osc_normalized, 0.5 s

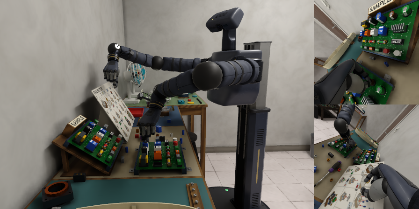R 642 -103 264, 0 0 -100, 17 98 0, 8, tips 15 31 124, 15 63 126, 7 44 74, -10 40 66, -21 39 59. L 517 211 61, 2 0 -100, -64 -77 -2, 0, tips 14 -39 124, 16 -53 126, 6 -44 74, -10 -40 66, -21 -39 59. Base. Camera 594 1064 401, -15 -97 -21, -99 16 -3

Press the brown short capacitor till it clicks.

[0.000, 0.000, 0.000, 0.000, 0.000, 0.000, 0.84, 0.000, 0.000, 0.000, 0.000, 0.000, 0.000, 0.000, 0.000, 0.000, 0.000, 0.000, 0.000, 0.000, 0.000, 0.000, 0.000, -0.010, 0.142, 0.000, 0.000, 0.000, 1.00, -0.003, 0.044, 0.010, -0.009, -0.059, 0.006, 0.000, 0.000, -0.001, 0.001, 0.006, 0.001, 0.003, 0.005, -0.005, 0.000, 0.000, 0.000]
